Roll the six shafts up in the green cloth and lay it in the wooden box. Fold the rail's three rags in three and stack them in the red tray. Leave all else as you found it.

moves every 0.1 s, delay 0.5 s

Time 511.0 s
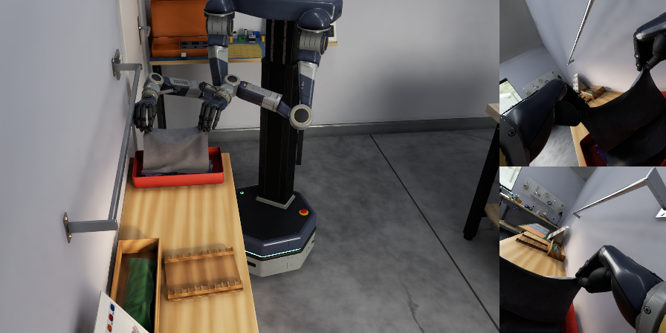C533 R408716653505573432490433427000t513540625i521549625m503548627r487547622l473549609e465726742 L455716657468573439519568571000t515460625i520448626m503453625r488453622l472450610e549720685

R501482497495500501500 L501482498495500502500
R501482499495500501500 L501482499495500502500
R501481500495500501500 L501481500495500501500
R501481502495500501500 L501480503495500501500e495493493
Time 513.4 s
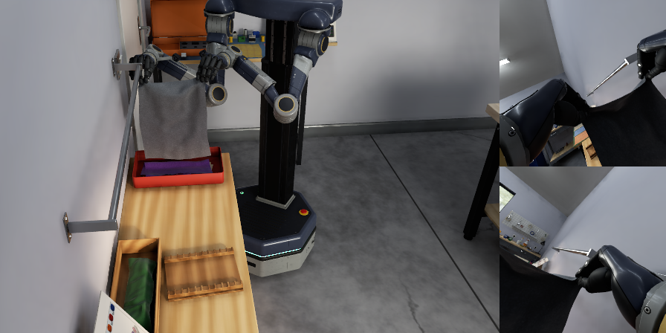C533 R407673659502550413493413450000t513540625i521548625m503548626r487547622l473549609e461719731 L455673666464550421513586548000t515460625i520448626m503453625r488453622l472450610e532707677

hold
hold
hold
hold
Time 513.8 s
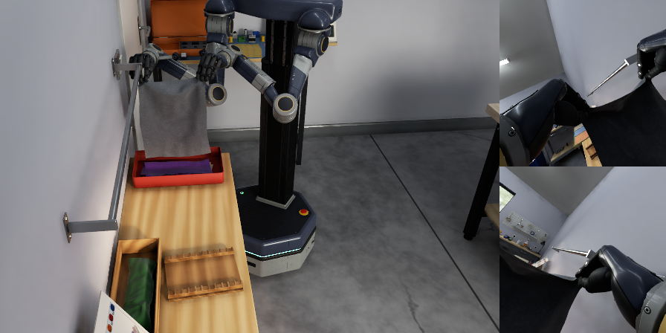C533 R407672659502550413493413450000t513540625i521548625m503548626r487547622l473549609e461719731 L455672666464550421513586548000t515460625i520448626m503453625r488453622l472450610e532707677

hold
hold
hold
hold
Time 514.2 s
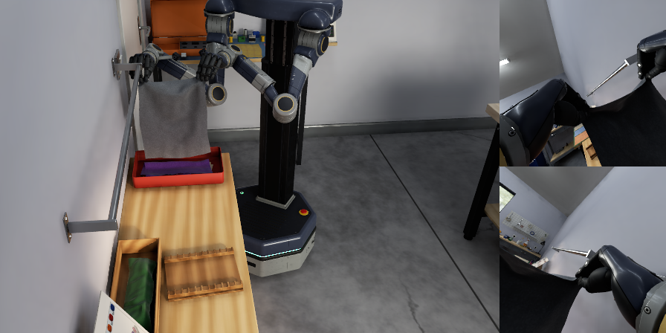C533 R407672659502549413493413450000t513540625i521548625m503548626r487547622l473549609e461719731 L455672666463550421513587548000t515460625i520448626m503453625r488453622l472450610e532707677

hold
hold
hold
hold
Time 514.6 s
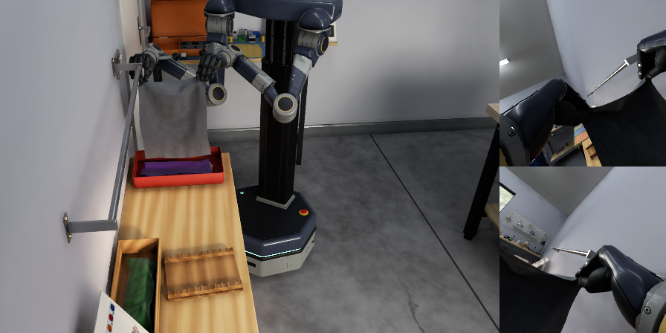C533 R407672659502549413493413450000t513540625i521548625m503548626r487547622l473549609e461719731 L455672666464550421513586548000t515460625i520448626m503453625r488453622l472450610e532707677

hold
hold
hold
hold
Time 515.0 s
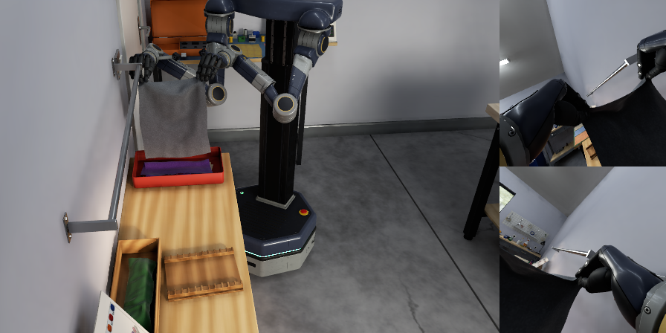C533 R407672659502549413493413450000t513540625i521548625m503548626r487547622l473549609e461719731 L455672666464550421513586548000t515460625i520448626m503453625r488453622l472450610e532707677

hold
hold
hold
hold
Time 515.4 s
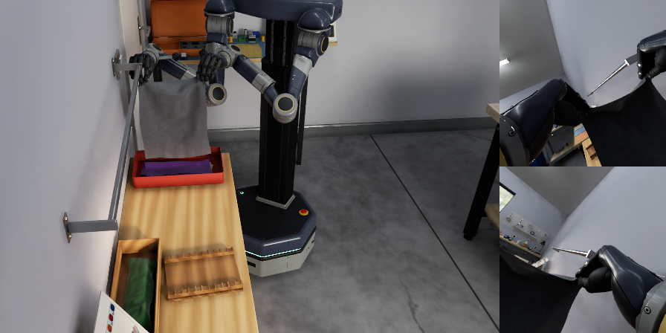C533 R407672659502549413493413450000t513540625i521548625m503548626r487547622l473549609e461719731 L455672666464550421513586548000t515460625i520448626m503453625r488453622l472450610e532707677

hold
hold
hold
hold
hold
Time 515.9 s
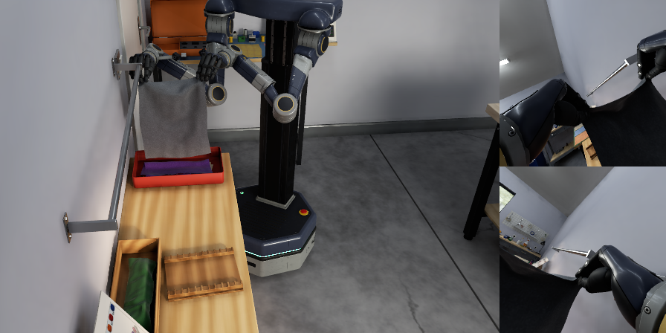C533 R407672659502549413493413450000t513540625i521548625m503548626r487547622l473549609e461719731 L455672666464550421513586548000t515460625i520448626m503453625r488453622l472450610e532707677

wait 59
R501502500 L501502500
R501504500 L501504500
R501507499 L501506499
R502508498 L502508499
R502508497 L502508498
R502506497 L502506496
R501505496 L501506495
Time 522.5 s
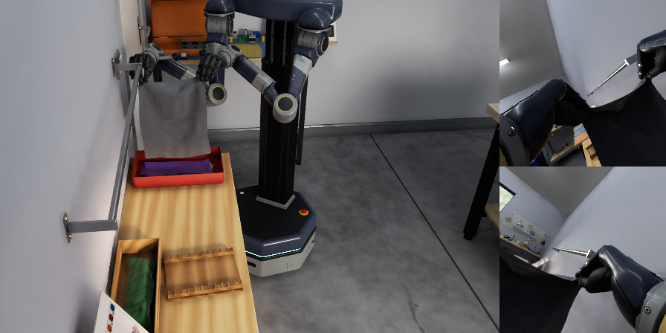C533 R407673659502550413493413450000t513540625i521548625m503548626r487547622l473549609e461719732 L454673666463550421513586548000t515460625i520448626m503453625r488453622l472450610e533707677

R501506495 L501506494
R502506494 L502506494
R502507493 L502506493
R502508492 L502508492
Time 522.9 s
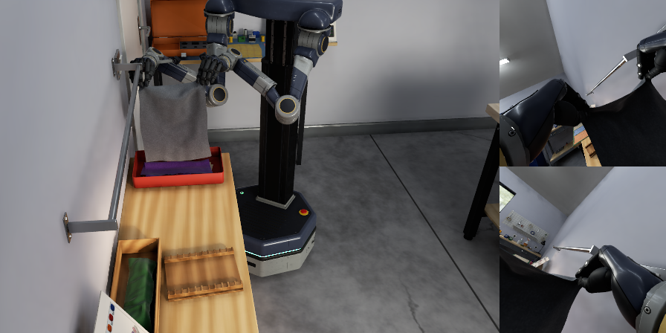C533 R407677658502549413493413450000t513540625i521548625m503548626r487547622l473549609e463721733 L455677665464550421513587548000t515460625i520448626m503453625r488453622l472450610e536709678

R502509491501500500500 L502510491e510502498
R502511489502500500500 L502511489501500499500
R502512488502500500500 L503512487503500499500
R503514487503500500500 L502514486504500499500
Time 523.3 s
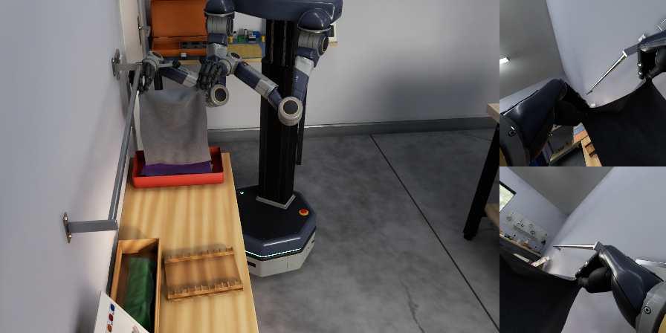C533 R407679655502549413493413451000t513540625i521548625m503548626r487547622l473549609e464721734 L455679662463550421513587548000t515460625i520448626m503453625r488453622l472450610e539711678

R503515486504500499500 L502515485503500499500
R502514485504500499500 L503515485503500499500
R502515485504500500500 L503516485504500499500
R503515485504500500500 L502515485504500499500
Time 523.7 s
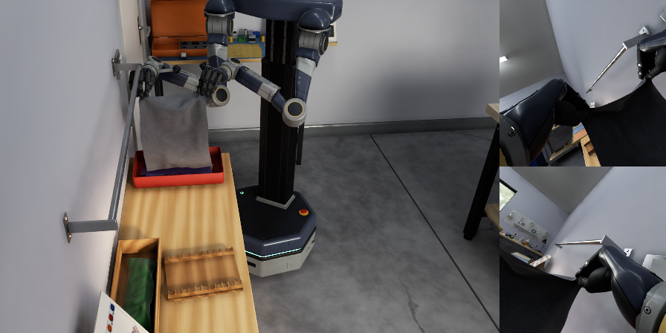C533 R408684651503551414493414449000t513540625i521548625m503548626r487547622l473549609e464722734 L455683658464550421514586549000t515460625i520448626m503453625r488453622l472450610e542711677

R503514486504500499500 L502514485504500499500e509500499
R502513487503500499500 L502513487504500499500e508500498
R501512488503500500500 L502512488503500499500e507501499
R502510490503500500500 L502511490503500499500
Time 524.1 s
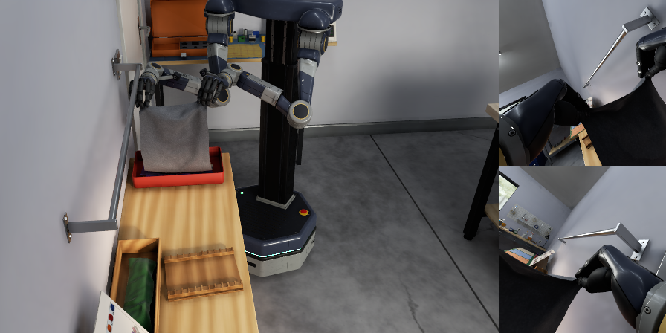C533 R409691644503556417493418444000t513540625i521549625m503548626r487547622l473549609e465721734 L456691650465556425515583554000t515460625i520448626m503453625r488453622l472450610e548714679

R501507492503501500500 L502508492503500499500
R501505495 L501505495
R501503497501500500500 L501503497501500500500
R501501499
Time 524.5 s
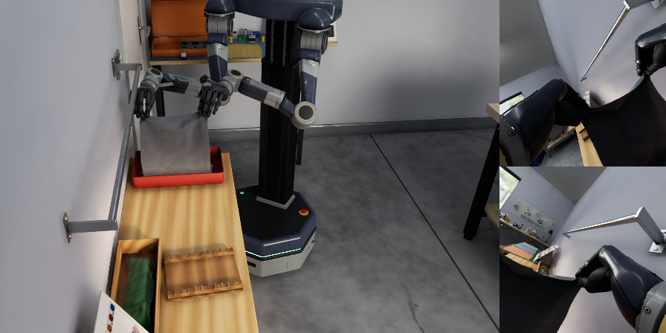C533 R410698638504561421492421439000t513540625i521549625m503548626r487547622l473549609e465720732 L457698644466561428517579559000t515460625i520448626m503453625r488453622l472450610e552715678

L501500500
hold
hold
hold
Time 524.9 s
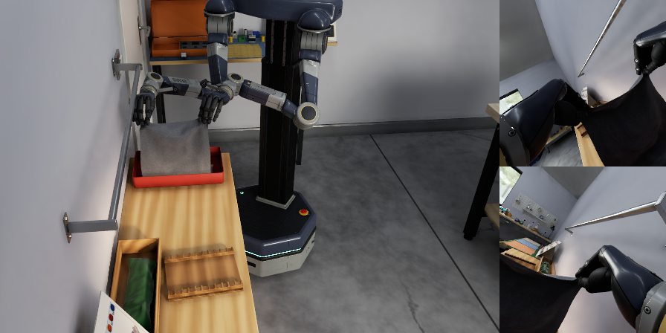C533 R410702634504563423492423436000t513540625i521549625m503548626r487547622l473549609e465719731 L458701640466564431517577562000t515460625i520448626m503453625r488453622l472450610e553715679

hold
hold
hold
hold
